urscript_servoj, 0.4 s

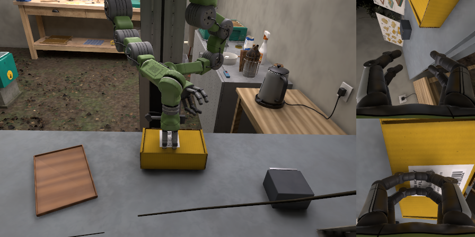R joints -32 44 31 21 35 -112 -119, 604 118 76, 7 1 -100, -99 -12 -7, 0, tips 18 -6 129, 18 4 129, -18 6 129, -18 -5 129. L joints -47 -66 62 99 -30 -115 124, 365 232 126, 66 65 -37, -26 -26 -93, 59, tips 18 38 146, 18 -37 146, -18 -38 146, -18 38 146. Torso joints 719. Base. Camera 1342 165 674, -84 -2 -54, -7 100 6
servoj([-0.5523, 0.7619, 0.5398, 0.3629, 0.6063, -1.9478, -2.0779]) # right
rq_move(255) # right
set_thumb([0.018, -0.006, 0.129]) # right
set_index([0.018, 0.004, 0.129]) # right
set_middle([-0.018, 0.006, 0.129]) # right
set_ring([-0.018, -0.005, 0.129]) # right
servoj([-0.8268, -1.1489, 1.0773, 1.7355, -0.5312, -2.0094, 2.1688]) # left
rq_move(135) # left
set_thumb([0.018, 0.038, 0.146]) # left
set_index([0.018, -0.037, 0.146]) # left
set_middle([-0.018, -0.038, 0.146]) # left
set_ring([-0.018, 0.038, 0.146]) # left
set_torso([0.719])
set_base([0.000, 0.000, 0.0000])

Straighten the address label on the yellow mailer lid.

servoj([-0.5627, 0.6435, 0.6521, 0.3992, 0.6303, -2.0001, -2.0395]) # right
rq_move(254) # right
set_thumb([0.018, -0.003, 0.127]) # right
set_index([0.018, -0.003, 0.125]) # right
set_middle([-0.018, -0.003, 0.125]) # right
set_ring([-0.018, 0.003, 0.125]) # right
servoj([-0.8284, -1.1497, 1.0780, 1.7368, -0.5302, -2.0118, 2.1696]) # left
rq_move(134) # left
set_index([0.018, -0.038, 0.146]) # left
set_base([0.000, 0.000, 0.0003])
